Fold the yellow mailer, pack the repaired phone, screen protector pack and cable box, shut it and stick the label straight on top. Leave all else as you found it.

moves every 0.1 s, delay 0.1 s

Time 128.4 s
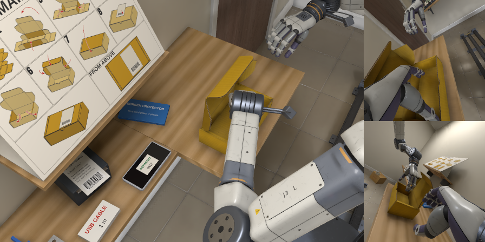C552 R576711479455581463438441448060t515510624i521584625m504585625r488585621l473587609e685663490 L544722422500600505488505401096t515512623i523394624m506394625r490460566l478461560e525672315

L499499493502480500500
L499499493502480500500
L499499493502480501500t500496501i500504501m500501500
L499498493502480501500t500490503i500507502m500503501r500500499
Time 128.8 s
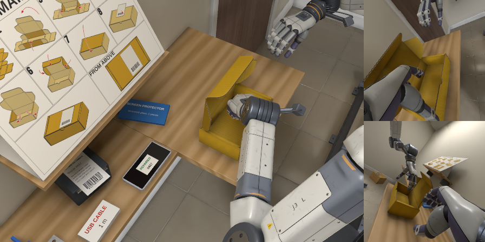C552 R576711479455581462438441448060t515510624i521584625m504585625r488585621l473587609e685664489 L544722419499600507516507402096t515512623i523394624m506394625r490460566l478461560e533678310

L499498493502480501500t500496502i500504501m500505500r500500499
L499497492502480501500t500492502i500505501m500503500
L498497491501480501500t501488502i500506501m500506500r500500497l501499498e521512497
L497496491501480501500t500503499i500498500m500501500r500500501l500499500e520512499
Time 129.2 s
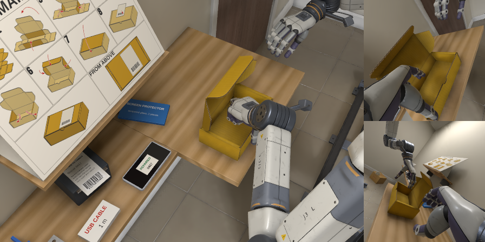C552 R576711479455581462438441448060t515510624i521584625m504585625r488585621l473587609e685664489 L543721416496599509542510410091t515505625i523400626m506398625r490460565l478461559e543683308

L495497489502480502500r500500501e520510498
L491498482502480502500
L486499474502482502500
L478501463502489502500
